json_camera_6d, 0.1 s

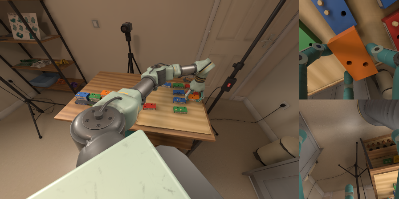R 378 283 113, 0 71 71, -57 -58 58, 142, tips 0 -82 147, 71 41 147, -71 41 147. L 306 -13 716, 1 70 71, 17 -70 69, 59, tips 0 39 147, 31 -19 146, -31 -19 146. Base. Head 55 45. Camera 576, 0 -71 -71
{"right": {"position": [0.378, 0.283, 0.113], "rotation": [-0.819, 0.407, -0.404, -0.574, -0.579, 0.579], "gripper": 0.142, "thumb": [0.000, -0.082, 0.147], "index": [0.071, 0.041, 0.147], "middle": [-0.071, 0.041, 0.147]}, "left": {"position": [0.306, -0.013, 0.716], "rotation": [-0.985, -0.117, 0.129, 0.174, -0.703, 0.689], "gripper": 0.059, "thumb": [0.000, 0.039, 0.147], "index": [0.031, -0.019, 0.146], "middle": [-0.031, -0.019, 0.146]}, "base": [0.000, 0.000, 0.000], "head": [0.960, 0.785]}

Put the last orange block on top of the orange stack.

{"right": {"position": [0.377, 0.282, 0.113], "rotation": [-0.819, 0.409, -0.403, -0.574, -0.579, 0.580], "gripper": 0.142, "thumb": [0.000, -0.082, 0.147], "index": [0.071, 0.041, 0.147], "middle": [-0.071, 0.041, 0.147]}, "left": {"position": [0.235, -0.036, 0.694], "rotation": [-0.985, -0.118, 0.128, 0.173, -0.699, 0.694], "gripper": 0.044, "thumb": [0.000, 0.033, 0.146], "index": [0.029, -0.015, 0.146], "middle": [-0.029, -0.016, 0.145]}, "base": [0.000, 0.000, 0.000], "head": [0.959, 0.785]}
